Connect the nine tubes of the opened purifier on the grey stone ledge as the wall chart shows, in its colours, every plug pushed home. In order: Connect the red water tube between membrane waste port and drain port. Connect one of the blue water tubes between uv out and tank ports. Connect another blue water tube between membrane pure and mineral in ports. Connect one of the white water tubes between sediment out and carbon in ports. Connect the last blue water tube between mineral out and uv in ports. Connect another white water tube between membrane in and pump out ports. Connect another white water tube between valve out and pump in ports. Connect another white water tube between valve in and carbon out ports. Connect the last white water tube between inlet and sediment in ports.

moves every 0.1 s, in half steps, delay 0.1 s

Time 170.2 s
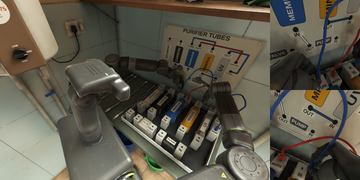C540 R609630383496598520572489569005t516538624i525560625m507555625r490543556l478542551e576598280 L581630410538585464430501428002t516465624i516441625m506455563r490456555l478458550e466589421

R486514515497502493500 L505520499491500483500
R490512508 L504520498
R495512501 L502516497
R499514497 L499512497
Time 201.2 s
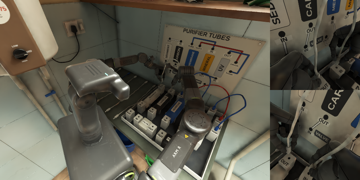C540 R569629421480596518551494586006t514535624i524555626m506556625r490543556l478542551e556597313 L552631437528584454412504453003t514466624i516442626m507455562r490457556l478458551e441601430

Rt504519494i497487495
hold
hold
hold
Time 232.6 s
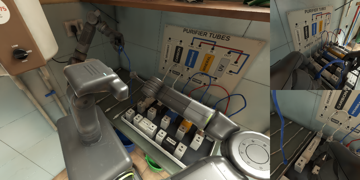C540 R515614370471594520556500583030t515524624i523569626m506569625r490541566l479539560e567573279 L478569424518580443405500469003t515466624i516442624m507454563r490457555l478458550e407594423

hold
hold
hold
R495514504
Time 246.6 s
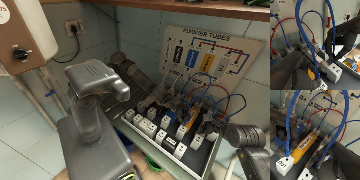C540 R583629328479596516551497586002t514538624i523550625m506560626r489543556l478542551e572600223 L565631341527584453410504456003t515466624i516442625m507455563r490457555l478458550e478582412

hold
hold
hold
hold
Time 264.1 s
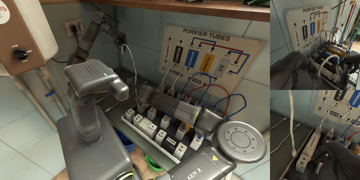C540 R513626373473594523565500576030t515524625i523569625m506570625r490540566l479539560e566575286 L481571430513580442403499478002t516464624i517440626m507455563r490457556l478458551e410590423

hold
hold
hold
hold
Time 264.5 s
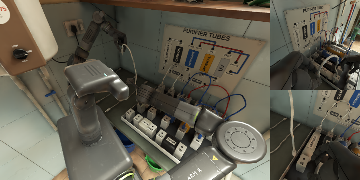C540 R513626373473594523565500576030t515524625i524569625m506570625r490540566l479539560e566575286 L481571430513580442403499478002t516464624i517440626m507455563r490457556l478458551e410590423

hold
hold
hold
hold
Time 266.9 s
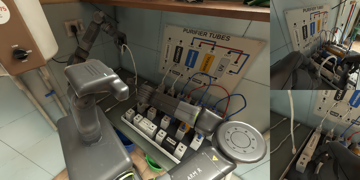C540 R513626373473594523565500576030t515524625i524569625m506570625r490540566l479539560e566575286 L481571430513580442403499478002t516464624i517440626m507455563r490457556l478458551e410590423

hold
hold
hold
hold
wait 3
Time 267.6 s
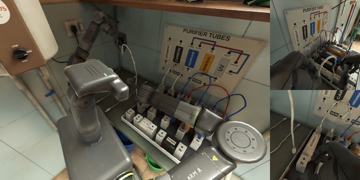C540 R513626373473594523565500576030t515524625i524569625m506570625r490540566l479539560e566575286 L481571430513580442403499478002t516464624i517440626m507455563r490457556l478458551e410590423

hold
hold
hold
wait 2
R500500500
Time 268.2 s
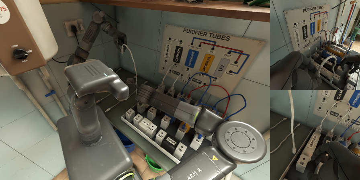C540 R513626373473594523565500576030t515524625i524569625m506570625r490540566l479539560e566575286 L481571430513580442403499478002t516464624i517440626m507455563r490457556l478458551e410590423

R502510513
R503524530498498499500
R504544556498498496500
R503558576
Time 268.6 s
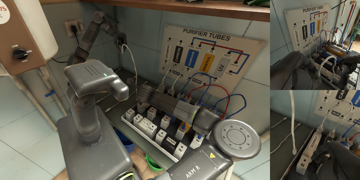C540 R514630379474594522565500576030t515524625i523569625m506570625r490540566l479539560e565578291 L481571430513580442403499478002t516464624i517440626m507455563r490457556l478458551e410590423

R491562585498500496500
R478552580
R465532563499500497500e461528570
R461516546e468534558
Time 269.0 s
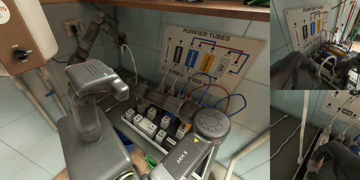C540 R511640393475595520564501577030t515524625i524569625m506570625r490540566l479539560e560583302 L481571431513580441403499478002t516464624i517440626m507455563r490457556l478458551e410590423

R466504529e473528545
R475502518
R488498509
R495498501 L500498496
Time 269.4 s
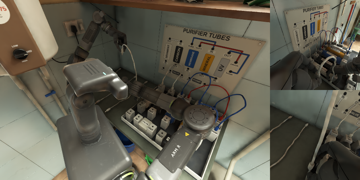C540 R506641399476595520564500577030t515524625i524569625m506570625r490540566l479539560e555588311 L481571430513580442403499478002t516464624i517440626m507455563r490457556l478458551e409589423

hold
hold
hold
hold
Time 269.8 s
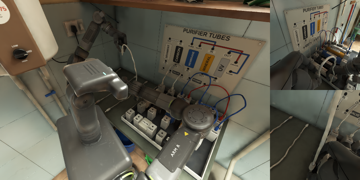C540 R505641399476595520564500576030t515524625i523569625m506570625r490540566l479539560e555588311 L481571430513580441403499478002t516464624i517440626m507455563r490457556l478458551e409589423

hold
hold
hold
hold
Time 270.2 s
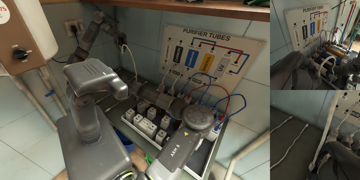C540 R505641399476595520564500576030t515524625i524569625m506570625r490540566l479539560e555588311 L481571430513580441403499478002t516464624i517440626m507455563r490457556l478458551e409589423

hold
hold
hold
hold
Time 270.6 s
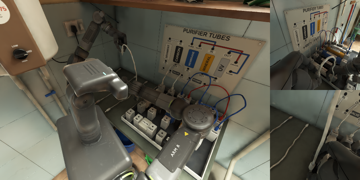C540 R505641399476595520564500576030t515524625i523569625m506570625r490540566l479539560e555588311 L481571430513580441403499478002t516464624i517440626m507455563r490457556l478458551e409589423

hold
hold
hold
hold
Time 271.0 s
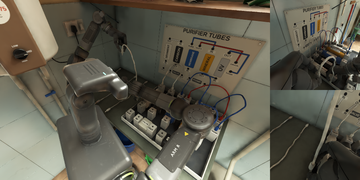C540 R505641399476595520564500576030t515524625i523569625m506570625r490540566l479539560e555588311 L481571430513580441403499478002t516464624i517440626m507455563r490457556l478458551e409589423

hold
hold
hold
hold
hold
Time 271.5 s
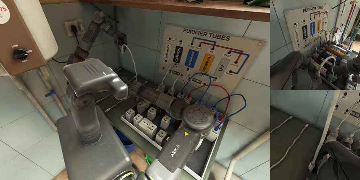C540 R505641399476595520564500576030t515524625i523569625m506570625r490540566l479539560e555588311 L481571430513580441403499478002t516464624i517440626m507455563r490457556l478458551e409589423

hold
hold
hold
hold
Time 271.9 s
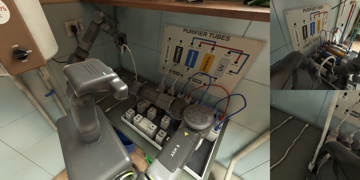C540 R505641399476595520564500576030t515524625i523569625m506570625r490540566l479539560e555588311 L481571430513580441403499478002t516464624i517440626m507455563r490457556l478458551e409589423

hold
R499500502
R500504504503500499500t500504500i500498500m500497500
Rt500506500i500496500m500495500
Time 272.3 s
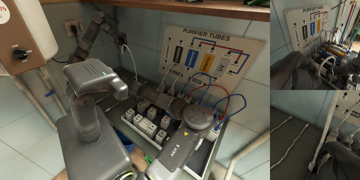C540 R505642400476595521564500576029t515525625i523569625m506569625r490540566l479539560e554588312 L481571430513580442403499478002t516464624i517440626m507455563r490457556l478458551e409589423

Rt500506500m500495500
Rt500506500i500496500m500495500
Rt500505500i500496500m500495500
Rt500505500i500496500m500495500
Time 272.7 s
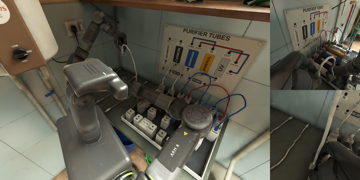C540 R505642400476595521564499576017t515532625i524565625m506563625r490540566l479539560e555589312 L481571430513580441403499478002t516464624i517440626m507455563r490457556l478458551e409589423

R501498498t500505500i500496500m500495500
Rt500505500i500496500m500495500
Rt500502500i500495500m500495500
Rt500505499i500499500m500498499
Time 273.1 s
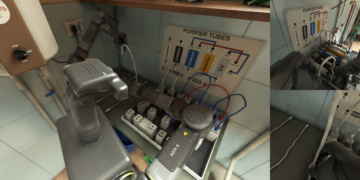C540 R505642400476595521564499576009t515535625i524561626m506558626r490540566l479539560e555589312 L481571430513580441403499478002t516464624i517440626m507455563r490457556l478458551e409589423

Rt501512495i499496498m500496497r500501498l500500498
Rt502519492i499494497m500494496r500500497
Rt502519492i498491496m500492495l501500497
Rt501517494r500500497l501501497
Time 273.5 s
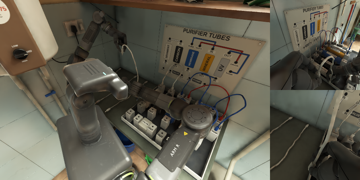C540 R505642400476595521564499576005t516539623i524562625m506558625r490540564l479539558e555589312 L481571430513580441403499478002t516464624i517440626m507455563r490457556l478458551e409589423

Ri498489496r500500497
Rm499492497r500500497l501500498
Rr500500497l500500498
hold
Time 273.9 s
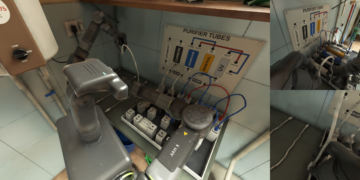C540 R505642400476595521564499576005t515539624i524561625m506557625r490540561l479540555e555589312 L481571430513580441403499478002t516464624i517440626m507455563r490457556l478458551e409589423

Rt502516494m500493497r500501497l500500498
hold
Rm500494497r500501498l500501498
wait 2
R501488494500498500500r500501499l500501499 L508500486
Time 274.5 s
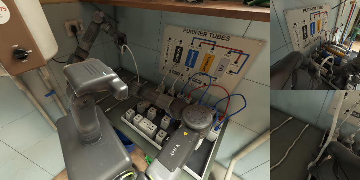C540 R505642400476595521564499576004t516539624i525561625m506556625r490541557l478541552e555589312 L481571430513580441403499478002t516464624i517440626m507455563r490457556l478458551e409589423

R503476490501494498500 L520506475501502498500
R510458480502488497500 L539514454501506498500
R514448469502484497500i497489496r499502499 L556522438501510498500
R522440455500482496500 L571530424501512498500
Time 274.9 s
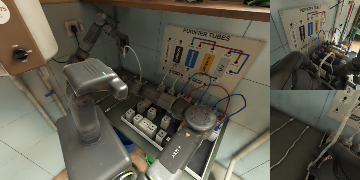C540 R506637398477595521561498580004t516539624i525561625m506556625r490542556l478541551e556587310 L486573425512580442402500480002t516464624i517440626m507455563r490457556l478458551e409590423

R528442445500480496500 L578536416502512497500e510502503
R534448436501478494500 L579540414502514497500t503482493i502519493e514498504
R537456431501478494500 L578542416502514497500t503479492i503522491e520498505
R537462427501478494500 L577544418502512497500t503476490i504524490e533496508
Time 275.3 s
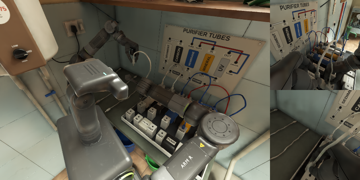C540 R512627388477596518550495587005t516539624i524562625m506556625r490543556l478542551e563583299 L500580410508581442401502489002t517464624i516440626m507455562r490457556l478458551e412590424

R538466425501478494500 L579548419502512497500t503473489i505527488e535494507
R539472423501478494500 L577550418502512497500t503471487i505529486
R540474421500478496500 L574552419502514497500t503469486i506530485
R538480420500478496500 L574554419502514497500t502470486
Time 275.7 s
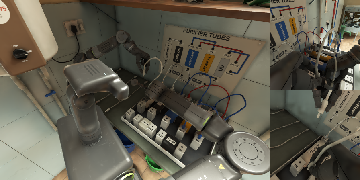C540 R519622374479596517537492593005t516539624i524562625m506556625r490543556l478542551e570582283 L515589395504582443400503497001t518464624i516441626m507455562r490457556l478458551e419589425

R539482419500478496500 L573556420502514497500e562490505
R539486419501478494500 L573558420502512497500e562488502
R541490420501478494500 L570562423502512497500
R539496419501478494500 L568566424504512498500
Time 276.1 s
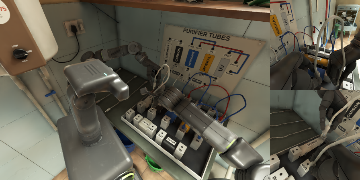C540 R527619359480597515523490597005t516539624i524562625m506556625r490543556l478542551e576586266 L529601381500582443400505507001t517464624i516441626m507455562r490457556l478458551e431587427

R538502420500478496500 L565570427504512498500
R536512424500478496500 L560576431502512497500
R534522427501478494500e499540413 L553582434502512497500t501473488i505528487e571512494
R527534439501480494500t500515494i498488496m500495498e496540425 L545582445502512497500t501470486i506531485
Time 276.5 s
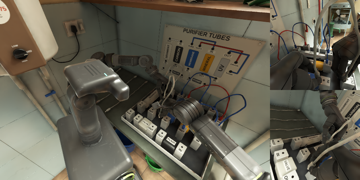C540 R535620344481597513508489599005t516539624i524562625m506556625r490543556l478542551e578593248 L541615367497583445401506515001t517464624i516441626m507455562r490457556l478458551e445588426

R520540451500482496500e494534440 L535576453502512497500
R511538467499486497500 L524564468502508497500
R504528481499490497500 L514544480501504498500
R500514493 L505520491501502498500
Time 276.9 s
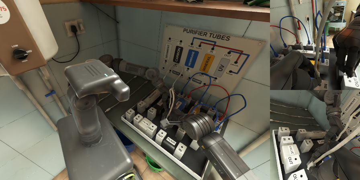C540 R539627336483598512497488599005t515539624i524561625m506556625r490543556l478542551e577600235 L548629359494584446403507522001t517464624i516441626m507455562r490457556l478458551e456592425

Lt501477490i505524489
Lt499485495i503516494r500499499l500500499
Lt499486495
L498498499
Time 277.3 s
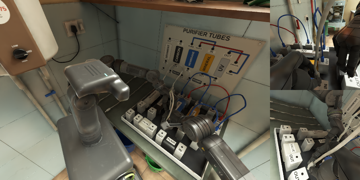C540 R539629335483598511495488599005t515539624i524561625m506556625r490543556l478542551e577601234 L548631359494584447403508523002t516464624i516441626m507455562r490457556l478458551e458593425

Li502515495
hold
R497498501 L497498501t503484495
hold
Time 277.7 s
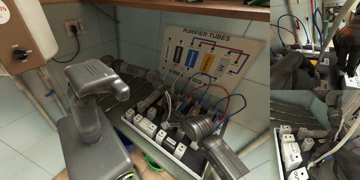C540 R539629335483598511496488599005t515539624i524561625m506556625r490543556l478542551e577601234 L548631359494584447403508523002t514465624i516441626m507455562r490456555l478458550e458593425

R497498501
L497498501
hold
hold
hold
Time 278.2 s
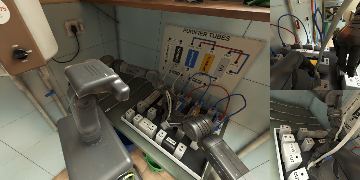C540 R539629335483598511496488599005t515539624i524561625m506556625r490543556l478542551e577601235 L548631359494584447403508523002t514465625i516441626m507455562r490456555l478458550e457593425

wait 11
Lt504484494l500500501
hold
hold
hold
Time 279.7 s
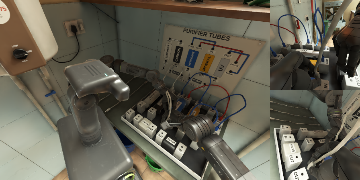C540 R539629335483598511496488599005t515539624i524561625m506556625r490543556l478542551e577601235 L548631359494584447403508523002t515465624i516441626m507455562r490456555l478458551e457593425

hold
hold
Ri498487496
hold
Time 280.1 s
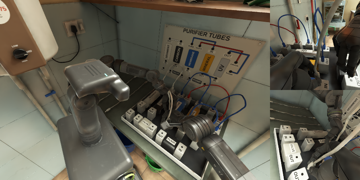C540 R539629335483598511496488599005t515539624i524561625m506556625r490543556l478542551e577601235 L548631359494584447403508523002t516465624i516441626m507455562r490456555l478458551e457593425

hold
hold
hold
hold
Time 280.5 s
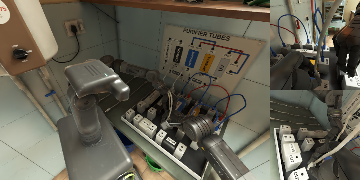C540 R539629335483598511496488599004t515538624i524560625m506556625r490543556l478542551e577601235 L548631359494584447403508523002t516465624i516441626m507455562r490456555l478458551e457593425

hold
hold
hold
Lt501484495
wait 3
